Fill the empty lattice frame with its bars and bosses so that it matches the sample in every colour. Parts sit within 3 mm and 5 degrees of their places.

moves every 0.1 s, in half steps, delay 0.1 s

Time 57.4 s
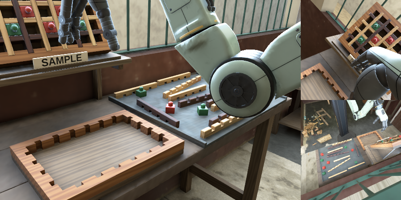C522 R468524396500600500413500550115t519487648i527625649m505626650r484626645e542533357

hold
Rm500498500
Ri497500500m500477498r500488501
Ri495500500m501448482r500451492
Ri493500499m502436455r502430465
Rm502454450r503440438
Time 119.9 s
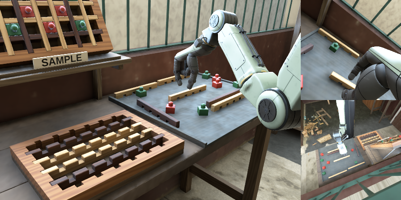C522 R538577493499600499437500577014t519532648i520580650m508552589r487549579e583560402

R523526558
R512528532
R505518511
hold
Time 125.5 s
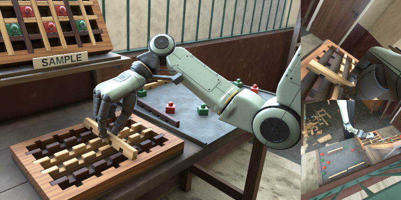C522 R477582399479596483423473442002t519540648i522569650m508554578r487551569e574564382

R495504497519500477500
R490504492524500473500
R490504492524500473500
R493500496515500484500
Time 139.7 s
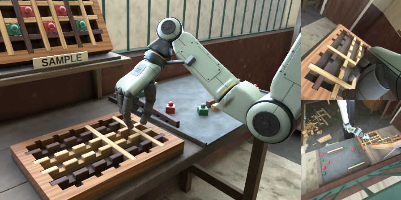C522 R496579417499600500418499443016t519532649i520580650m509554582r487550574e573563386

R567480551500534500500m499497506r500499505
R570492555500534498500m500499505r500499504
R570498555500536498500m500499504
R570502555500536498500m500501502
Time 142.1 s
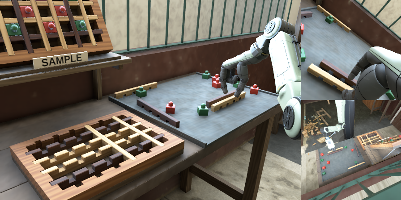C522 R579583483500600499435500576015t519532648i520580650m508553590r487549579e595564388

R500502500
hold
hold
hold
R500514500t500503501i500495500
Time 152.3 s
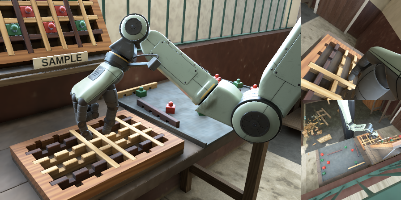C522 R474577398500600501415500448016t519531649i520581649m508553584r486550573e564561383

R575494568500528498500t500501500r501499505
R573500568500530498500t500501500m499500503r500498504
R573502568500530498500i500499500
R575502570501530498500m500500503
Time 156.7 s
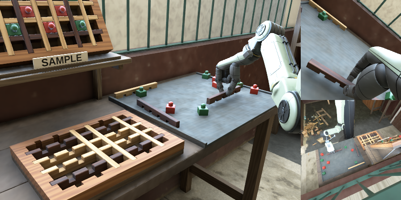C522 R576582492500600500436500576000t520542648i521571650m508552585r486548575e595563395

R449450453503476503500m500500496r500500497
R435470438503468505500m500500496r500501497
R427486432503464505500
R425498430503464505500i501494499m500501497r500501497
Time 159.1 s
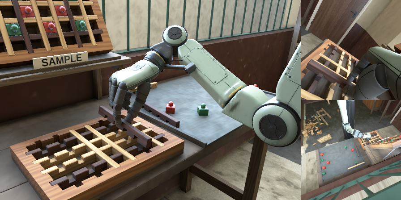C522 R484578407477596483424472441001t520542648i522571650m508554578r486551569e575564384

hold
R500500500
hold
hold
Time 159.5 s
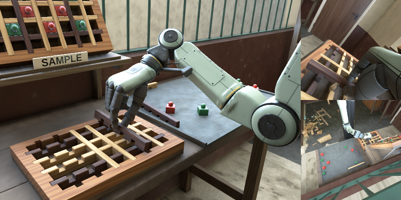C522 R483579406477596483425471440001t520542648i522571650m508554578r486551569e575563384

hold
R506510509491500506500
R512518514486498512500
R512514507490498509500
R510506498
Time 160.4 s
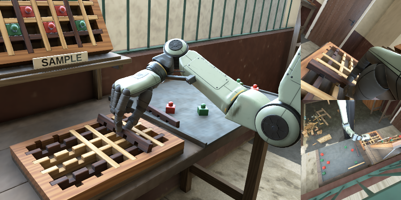C522 R486582408474594476426465442001t519543648i522571650m508554578r486551569e576564384

R490502492526500471500
R487500491524500473500
R492500494515500486500
R498498499
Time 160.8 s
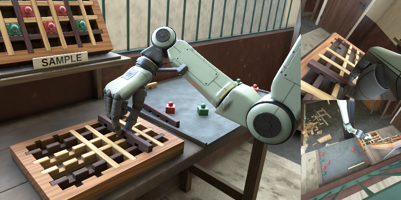C522 R484583407493599493422490438001t520543648i522571650m508554578r486551569e571562385

R500498500500500500500
hold
R500502500t501507498i501492497
R500510500501500498500t502512496i502486495
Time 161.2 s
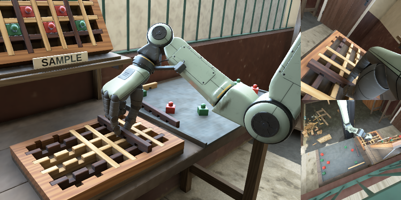C522 R484583407494600494422491438001t520543648i522571650m508554578r486551569e571562385

R500518498503500495500t502515495i502484494
R500520498503500497500t502516495m500500499r500501499
R500518500
R500512500m500500498r500501499
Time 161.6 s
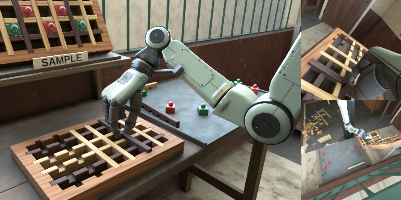C522 R484587407496600495422494438000t519543648i521570650m508554577r486551569e571563384

Ri503484494
hold
hold
R500500500t501508498i501492498
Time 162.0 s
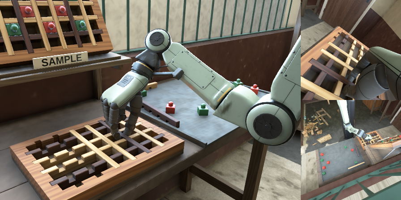C522 R484587407496600496422494438000t520543648i522570650m509554576r486552568e571563384

Rt499500500i499500500
Rt500499500i500501500
R500500500
R500498500t500499500i500500499
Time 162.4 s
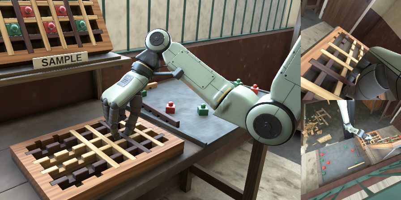C522 R484587407496600495422494438002t519541649i521572650m509554576r486552568e571563384

R500490500i499501500
R503470503498502500500t500495500i499505500m500500501r500500501
R509452512500506500500t501491500i499508500m500500502r500498505
R530454536500516500500t500492500i499506500m500499508r500497508
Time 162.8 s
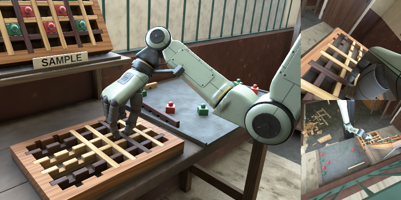C522 R485583408495600495421493439007t519539649i521575650m509554576r486552568e570562385

R552466557500528498500t500496500m500499505r500497508
R561482569500534498500m499499509r500499506
R560494575501536498500r500500504
R556500576501536498500m500500506
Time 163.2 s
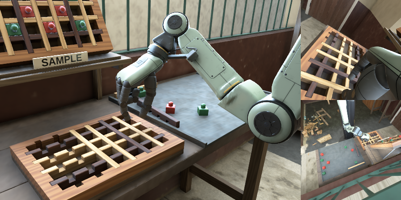C522 R496576421495600496410494457014t519533649i520580650m508552585r486548578e576563386

R555502577501536498500
R552502582501534498500m500501502
R548500585501534496500
R542500586501536496500
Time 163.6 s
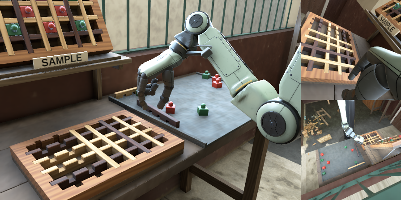C522 R508576438495600498402495483014t519533649i520580650m508552589r486549579e580564388

R535502588501536498500
R525502593501536498500
R518500595501536498500
R508500597503536497500
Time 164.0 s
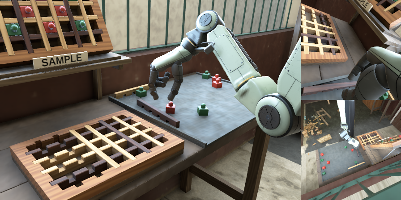C522 R515576458496600498401496510014t519533649i520580650m508553589r486549579e580562395

R495502596503536497500
R482502593501536498500
R472500592501536498500
R458500587501536498500
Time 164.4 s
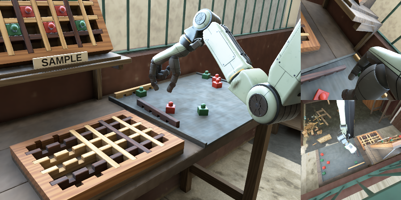C522 R513577479498600499407498537014t519533649i520580650m508553589r486549579e575558405

R451500583501536498500
R443500578504536499500
R436502574504536499500
R432510567502534500500
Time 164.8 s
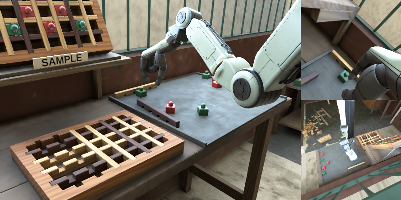C522 R502577497499600498421500561014t519533649i520580650m508553589r486549579e566551415

R436518557502532500500
R452526539504524499500
R470528522504514501500
R488518509
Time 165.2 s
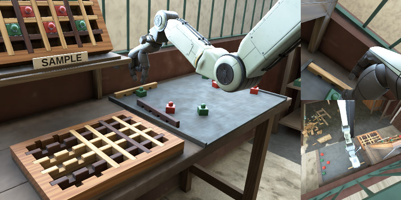C522 R490581508500600498435502576014t519533649i520580650m508553589r486549579e559545420

R496508501
R500504498502500500500
R500502498
R500502500t500501500i500498500
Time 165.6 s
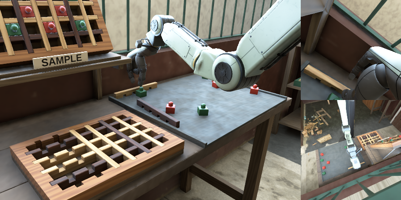C522 R489583509500600499436501577014t519533649i520580650m508553589r486549579e558545420

R500516498t500505500i500495500
R499530496
R498528499t500504500i501495500
R500520500t500504500i501495500
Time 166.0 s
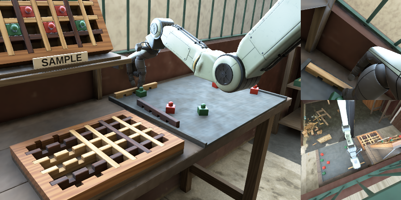C522 R489587508500600499436501577008t519537649i521576650m508553589r486549579e559546419

Rt500504500i501495500
R500502500t500504500i500495500
Rt500504500i500495500
Rt500502499i500498499
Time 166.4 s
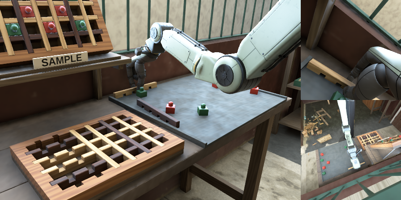C522 R489589509500600500436500577002t519540649i521571651m508553589r486549579e559546418

Rt501506498i501495498m500500497r500500498
Ri501494498m500500496r500500496
Rt501507498
Rm500500496r500500497
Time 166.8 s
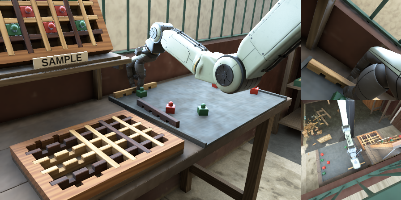C522 R489589509500600500436500577001t520541648i521570650m508553586r486549577e559546418

Ri501494498m500500496r500500497
Rm500500496r500500497
Rm500500496r500501497
Rm500500496r500501497
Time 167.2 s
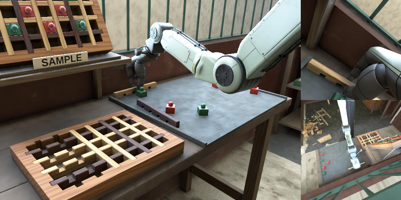C522 R489589509500600500436500577001t520541648i522570650m508553582r486549573e559546418

hold
Rr500501498
R500496500
R500488500
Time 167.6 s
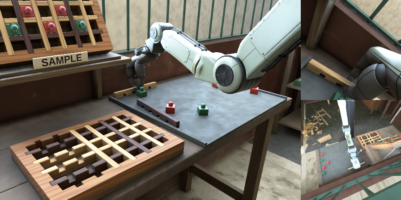C522 R489589509500600500436500577001t520541648i522570650m508553578r486550570e559546418

R500466500
R500442500
R500432500
R500438500
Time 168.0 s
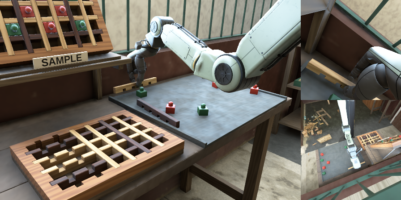C522 R489580509500600500436500577001t520541648i522570650m508553578r486551570e558545420

R500464500
R500488500
hold
hold
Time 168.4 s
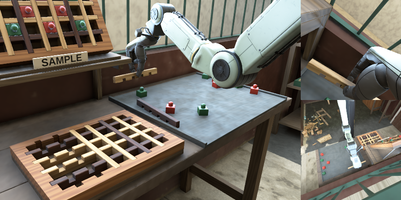C522 R489573508500600500436500577001t520541648i522570650m508553578r486551570e557544421

R527500491502492501500
R555500480503484503500
R576500466503480503500
R586500456505476505500
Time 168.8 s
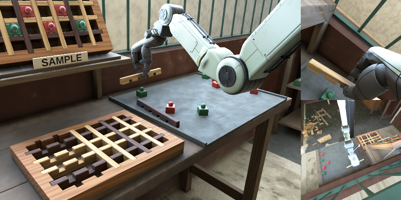C522 R499573504498600502429497570001t520541648i522570650m508553578r486551570e565549417

R582502442503474505500
R573504428503472505500
R555502416503472505500
R538502406501472504500
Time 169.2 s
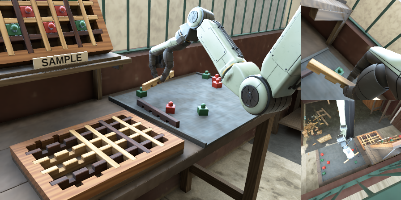C522 R514573489492600506416490554001t520541648i522570650m508553578r486551570e577559404

R516502401501472504500
R495504400500474506500
R479502400500472506500
R469502403500472506500
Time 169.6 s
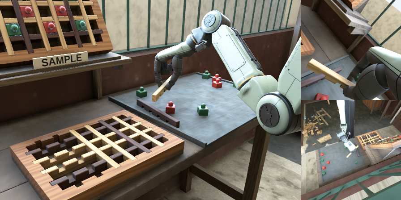C522 R514574467487599506407486535001t520541648i522570650m508553578r486551570e583563390

R459502405500472506500
R454502408500472506500
R449502412500472508500
R445500413500472508500
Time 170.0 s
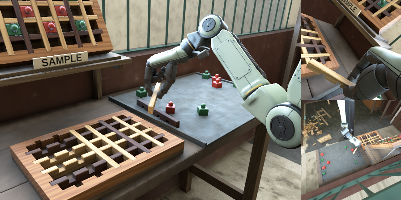C522 R504574447481598504403481515001t520541648i522570650m508553578r486551570e584565382

R443500415498474509500
R442502416498472509500
R440502418498472509500
R439500421498474509500
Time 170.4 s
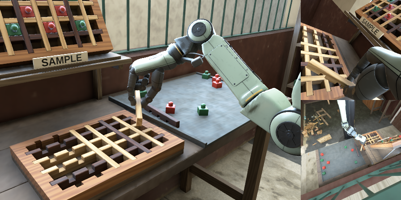C522 R491574428476597499403476495001t520541648i522570650m508553578r486551570e584565378

R436500419498472509500
R437500421498472509500
R437500421496472509500
R435502422496472509500
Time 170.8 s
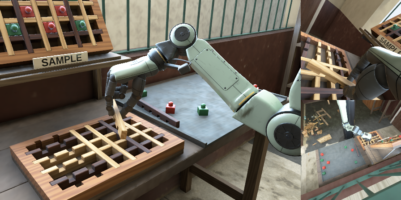C522 R476574410471596493408470475001t520541648i522570650m508553578r486551570e580565378

R435502422496474507500
R435500422496474507500
R435500422496472509500
R437502421496472509500
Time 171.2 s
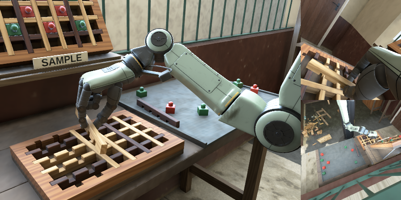C522 R462575393469594484417465457001t520541648i522570650m508553578r486551570e572563380

R441506422496474507500
R446510427496476507500
R461518444495482505500
R477520465497490503500
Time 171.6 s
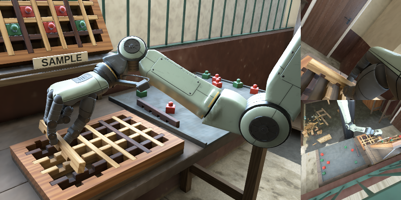C522 R450577377469592477427461444001t520541648i522570650m508553578r486551570e563561380

R490514484499494502500
R497504495499498502500
hold
hold
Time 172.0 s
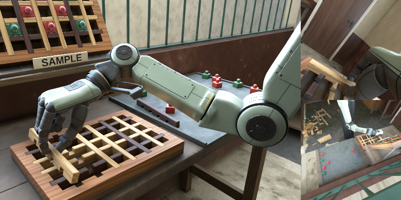C522 R449579375468592475429460443001t520541648i522570650m508553578r486551570e563561380

hold
hold
R502500500
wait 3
R505510505
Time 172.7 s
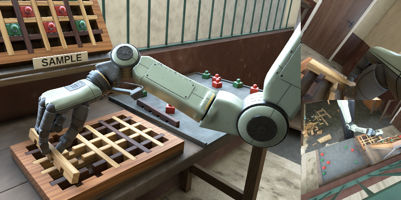C522 R449579375468591475428460443001t520541648i522570650m508553578r486551570e563561380

R511518510
R511514503
R508506498
R506506499498500499500
